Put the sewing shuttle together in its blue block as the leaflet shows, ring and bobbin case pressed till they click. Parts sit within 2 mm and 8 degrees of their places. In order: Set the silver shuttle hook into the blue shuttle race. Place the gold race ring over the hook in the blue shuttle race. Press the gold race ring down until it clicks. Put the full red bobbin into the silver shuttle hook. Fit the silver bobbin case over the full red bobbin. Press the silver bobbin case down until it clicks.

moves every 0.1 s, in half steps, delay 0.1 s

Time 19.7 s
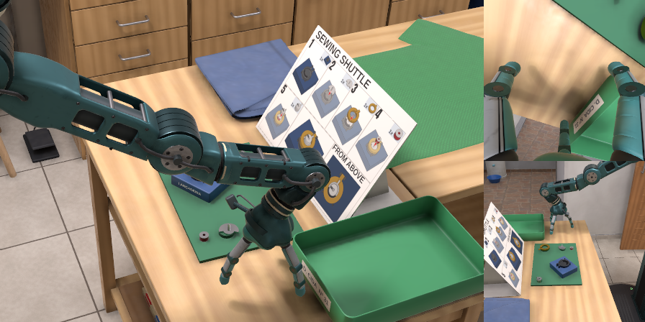C540 R523795517500600500594500534148t500416653i573542653m427542653e480712510

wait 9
R499500497500498500500
R495498489499492504500t500506500i495497500m505497500
R491494477499484509500t500512500i490494500m510494500
R489490469500472514500i490494500m510494500
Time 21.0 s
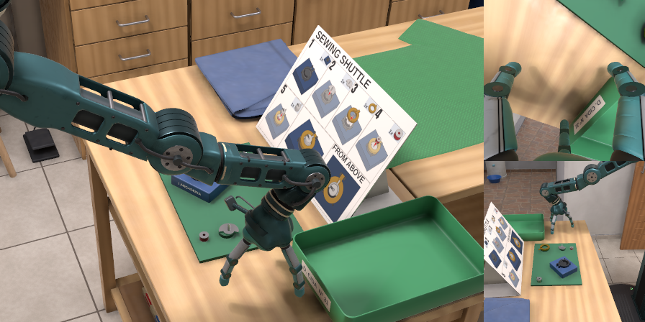C540 R522794515497600500592503540140t500422653i568539653m432539653e480711510

R484490463499462519500t500509500i491495500m509495500
R483486460503450521500t500506500i491495500m509495500
R481486461506442523500t500505500i491495500m509495500
R481486463508434527500t500505500i491495500m509495500e491510499
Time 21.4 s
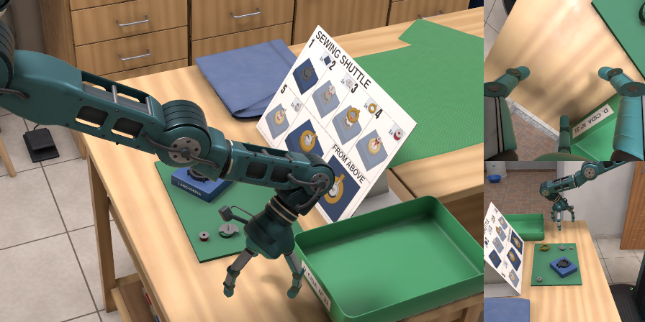C540 R518792507483598499572513568115t500432653i556533653m444533653e483707509

R481488471511428527500t500507500i491495500m509495500e479532503
R484490480512426522500t500508500i490495500m510495500
R488490489512426518500t500508500i490494500m510494500
R488490499513436506500t500508500i490494500m510494500
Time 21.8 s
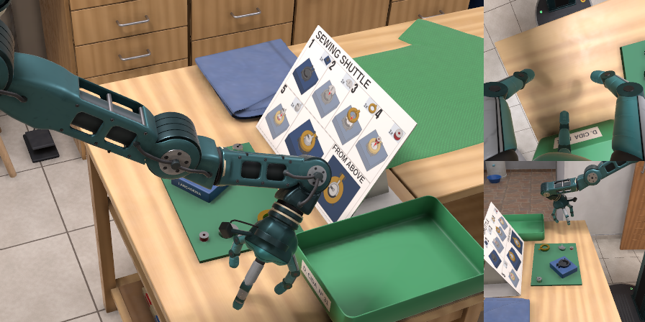C540 R515789502468595493520514597090t500442653i544526653m456526653e476717509

R490484508513446494500t500508500i490494500m510494500
R488480514514450486500t500508500i490494500m510494500
R491476521517448478500t500508500i489494500m511494500
R492472526518442476500t500511500i489494500m511494500
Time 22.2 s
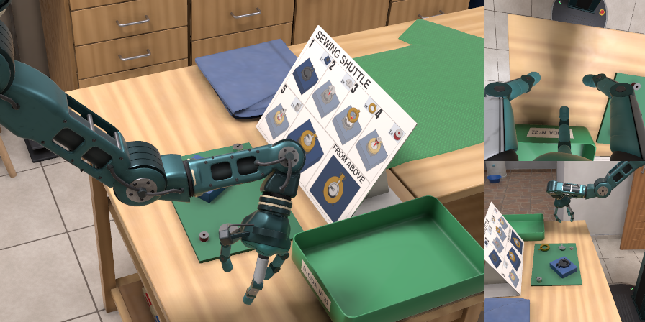C540 R513785505480598494489504599069t500450653i534520653m466520653e460732508

R492466531518434476500t500512500i495497500m505497500
R493462536516426479500t500512500i495497500m505497500
R492460540513420484500t500512500
R494458542509420489500t500508498i488493496m512493496
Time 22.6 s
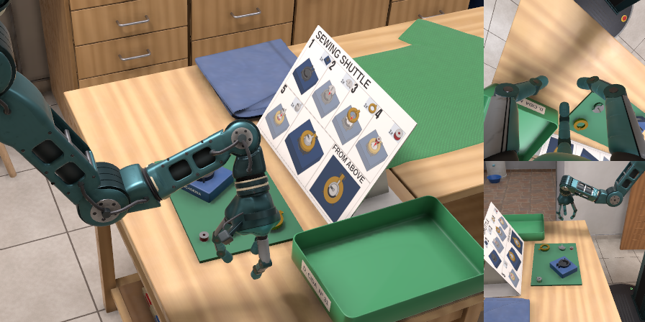C540 R512778512496600499442498582049t500464653i527516653m473516653e445741507

R494458542507420493500t500502500i499500500m501500500
R494460542503422495500t500502500
R495462540501426498500
R496464538500432500500
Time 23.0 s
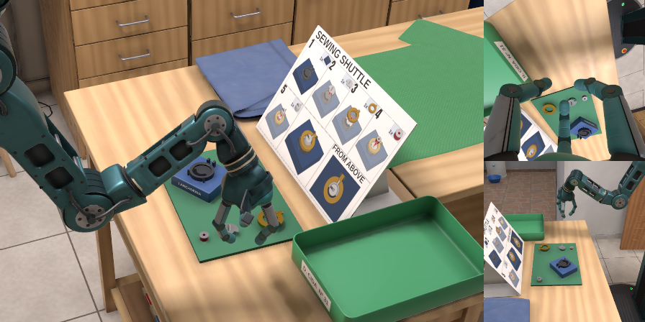C540 R511769520499600501408499538043t500469653i525515653m475515653e441743506

R497468534500438500500
R496472531501446498500
R498476525501456498500
R498482518500470500500
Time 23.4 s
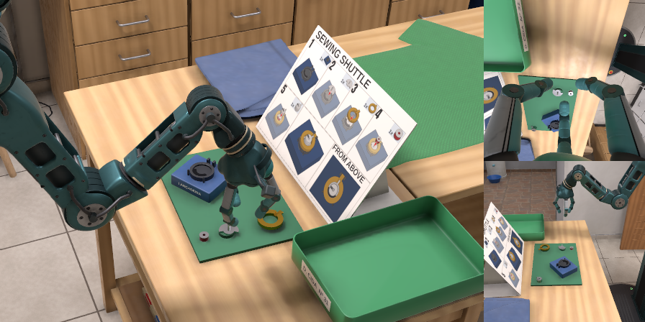C540 R510763527500600500400500500043t500470653i526515653m474515653e442742507

R499492509500486500500
hold
hold
hold
B501500504
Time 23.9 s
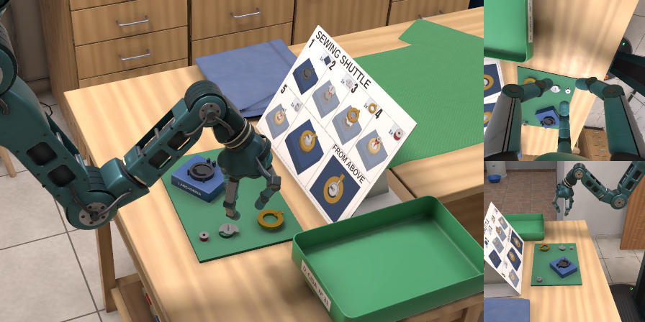C540 R510762528500600500400500494043t500470653i526515653m474515653e442742507

B504500517
B509500536
R502500504 B513501552
R502502507 B514501559
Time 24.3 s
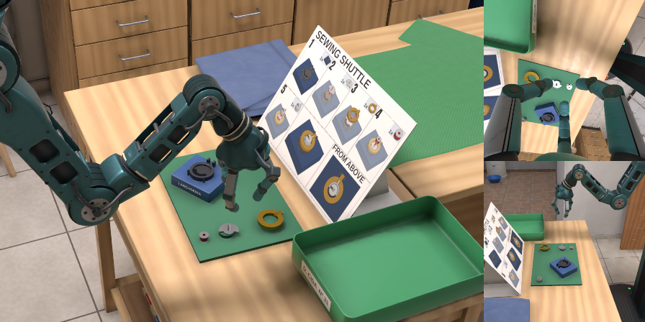C540 R509762539500600500401500485043t500470653i526515653m474515653e443742513

B513501555
B510500542
B506500523
R497498494
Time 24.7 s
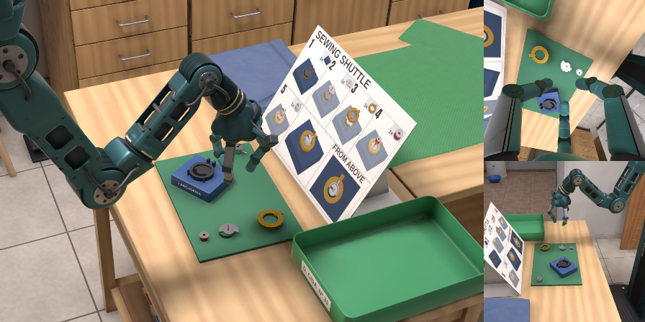C540 R506762556500600500404500473043t500470653i526515653m474515653e444742521

R499498493
hold
hold
hold
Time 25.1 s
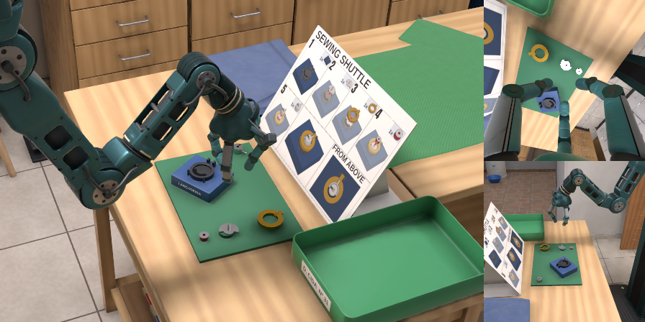C540 R506762555500600500404500473043t500470653i526515653m474515653e444742520

R501500501
hold
hold
hold
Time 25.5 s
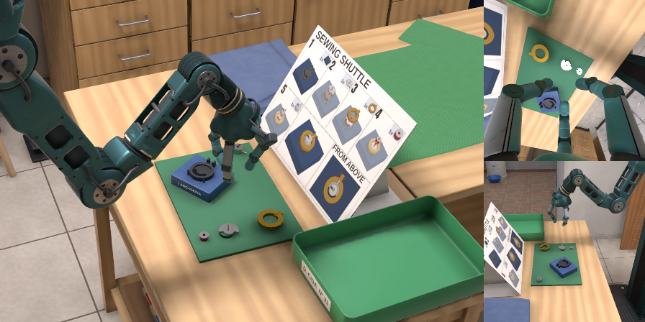C540 R506762555500600500404500473043t500470653i526515653m474515653e444742520

hold
R500502500
R500510500e500510500
R500524500e500524500
R500540500e500538500
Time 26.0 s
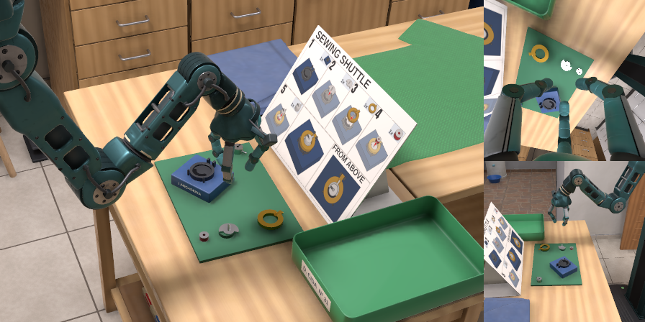C540 R506764555500600500404500473043t500470653i526515653m474515653e444744520

R500550500e496544499
R500552500e496546499
R500548500e499544499
R500544500e500544500
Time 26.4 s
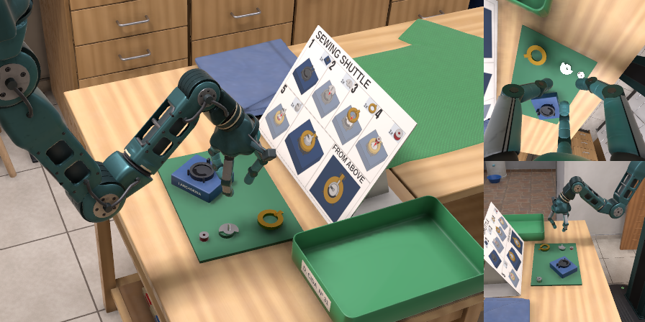C540 R506774555500600500404500473043t500470653i526515653m474515653e443753520

R500544500e500544500
R500542500e500544500
R500540500e501544501
R500542500e500544500
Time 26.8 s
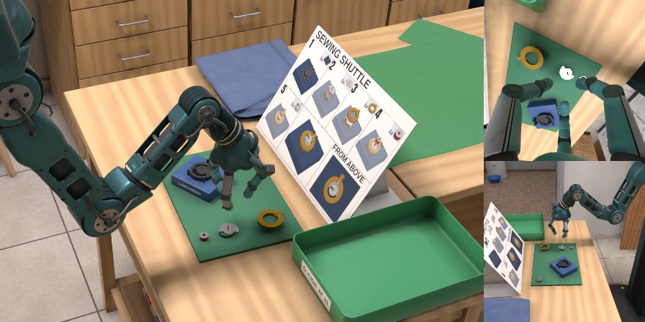C540 R506783555500600500404500473043t500470653i526515653m474515653e443763520

R500544500e500544500
R500536500e503542503
R500522500e507532504
hold
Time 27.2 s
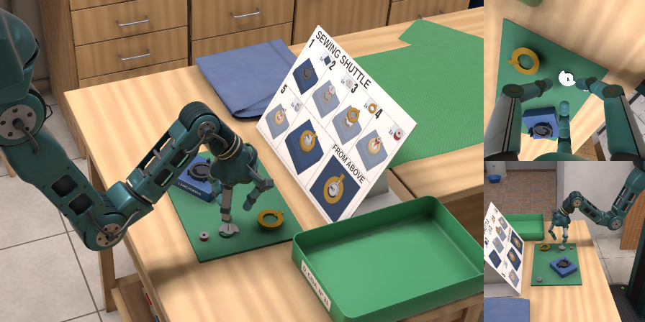C540 R506791555500600500404500473043t500470653i526515653m474515653e444771520

hold
hold
hold
hold
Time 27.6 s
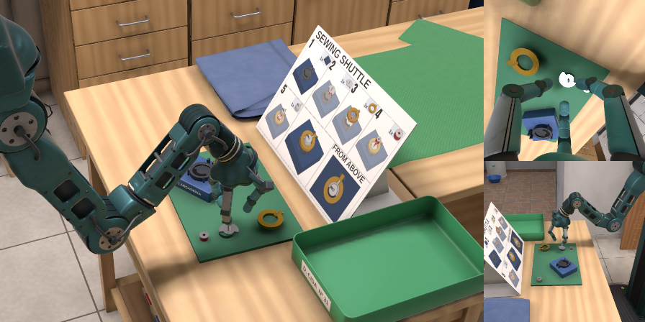C540 R506791555500600500404500473043t500470653i526515653m474515653e444771520

R494512494500502500500t500505500i495497500m505497500
R489524491t500511500i490494500m510494500
R490536493t500512500i490494500m510494500
R496540496t500504499i494497498m506497498
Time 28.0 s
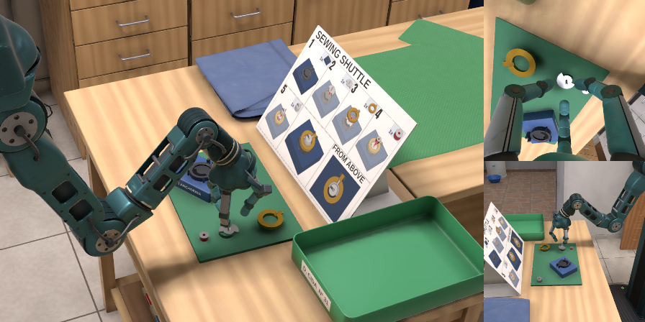C540 R505795554500600500403500474026t500479653i519511653m481511653e441773518

R499534499t500502499i498499499m502499499
R499524499t500502500i497498499m503498499
R500512500t500506499i494496498m506496498
Rt500500501i499500501m501500501
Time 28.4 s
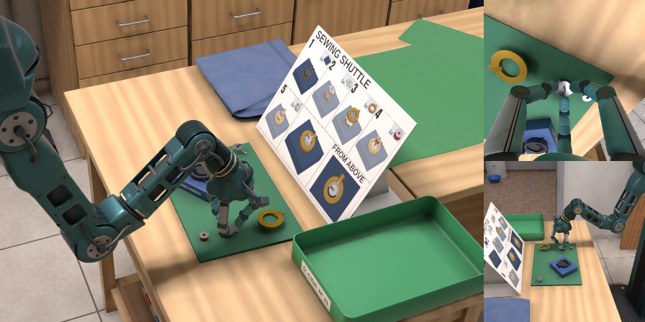C540 R504801554500600500403500474017t500482652i514508652m486508652e438774517

Rt500501500i499499500m501499500
Rt500502499i497499499m503499499
Rt500505500i497498500m503498500
Ri497498501m503498501
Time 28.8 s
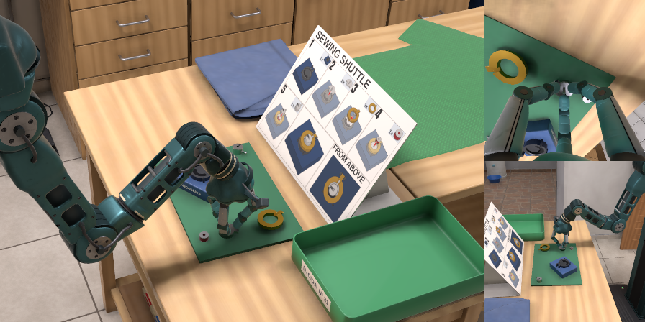C540 R504801554500600500403500474011t500485651i512507651m488507651e438774517

Rt500503501
Rt500504501i497498501m503498501
Rt500505500i496497500m504497500
Rt500505500i495497500m505497500
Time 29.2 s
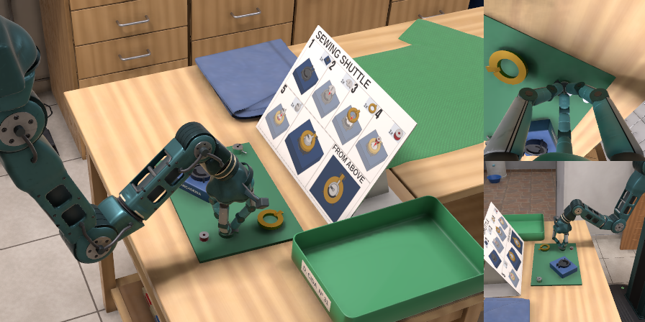C540 R504801554500600500403500474003t500490653i509505653m491505653e438774517

Rt500506500i495497500m505497500
Rt500503498i496497497m504497497
Rt500505497i494496495m506496495
hold
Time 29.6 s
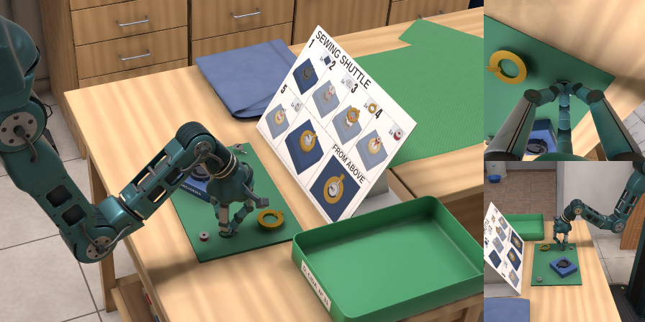C540 R504801554500600500403500474001t500491653i508505653m492504653e438774517

hold
hold
R500482500
R499462504500502500500
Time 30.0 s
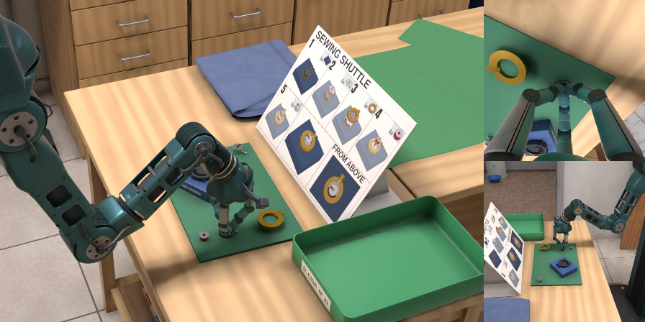C540 R504800554500600500403500474001t500491653i508504652m492504652e439774517

R493438521500508500500
R484428541500516500500
R474444568500528500500
R466474589499538501500
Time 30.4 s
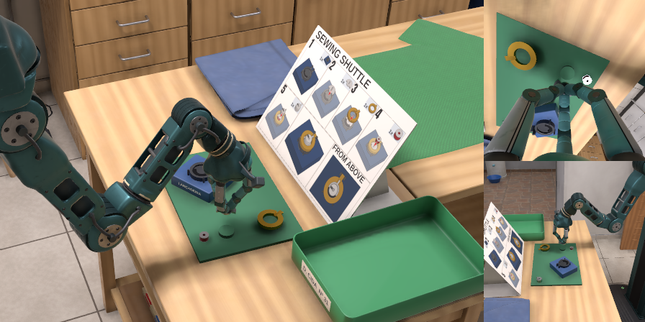C540 R500787564500600500401500489001t500491653i508504652m492504652e443770525

R462494599499542501500
R460498600500542500500
R462500596500540500500
R465500587500538500500
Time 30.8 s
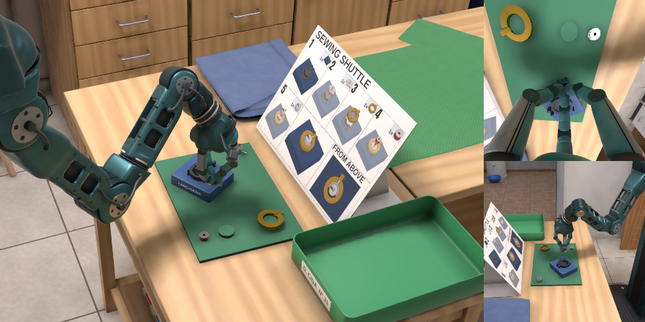C540 R492786584500600500402500518001t500491653i508504652m492504652e443764539

R472506572500534500500
R479510556501526501500
R487514535501516501500
R493514518500508500500
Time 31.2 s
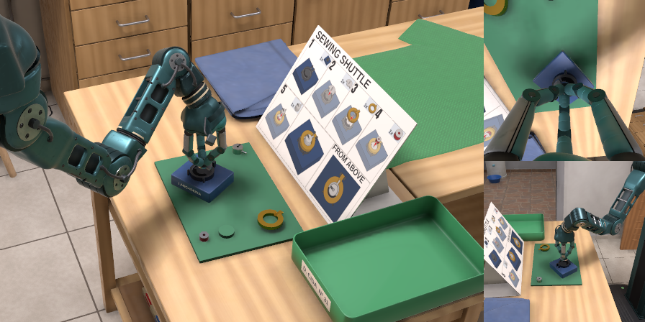C540 R489788594500600500406500533001t500491653i508504652m492504652e442759548

R497510506
hold
R500500500503500500500
hold
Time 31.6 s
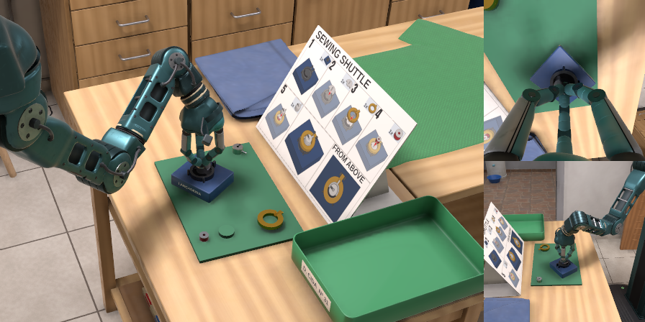C540 R488790595500600500406500535001t500491653i508504652m492504652e442759549

hold
R501506499
R503512500
R503514500
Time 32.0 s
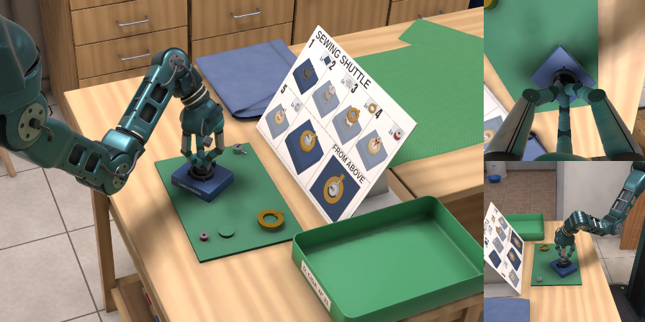C540 R489791594500600500406500535001t500491653i508504652m492504652e442760548

R501514499
R499514499
R499512499
R500506500t500505497i495497497m505497497
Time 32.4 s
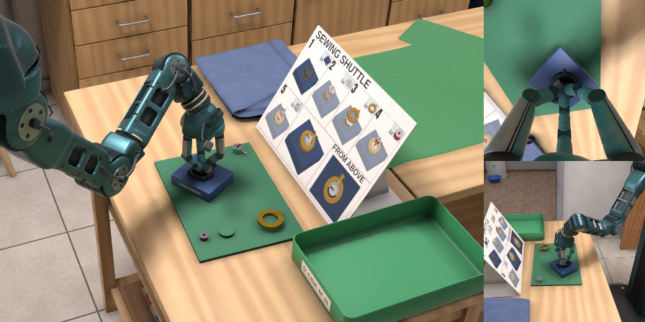C540 R489794594500600500406500535001t500491653i508504652m492504652e441760547

Rt500504498i496498498m504498498
Rt500501499i499499499m501499499
Rt500499500i501500500m499500500
R500498500t500498500
Rt500498500i502501500m498501500
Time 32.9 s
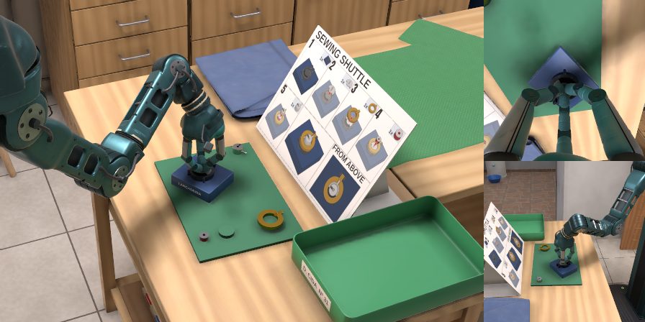C540 R489794594500600500406500535004t500490653i509505653m491505653e441760547

R500492500t500497500i502501500m498501500
R500486500t500494500i505503500m495503500
R500480500t500489500i509505500m491505500
R500480500t500486500i513508500m487508500
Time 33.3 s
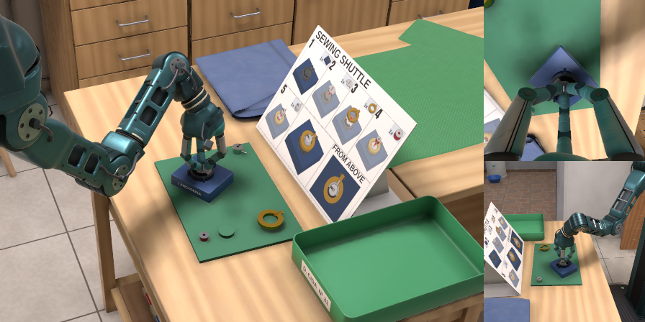C540 R489791594500600501406500535014t500484653i513508652m487508652e442760548

R500484500t500485500i514508500m486508500
R500490500
hold
hold
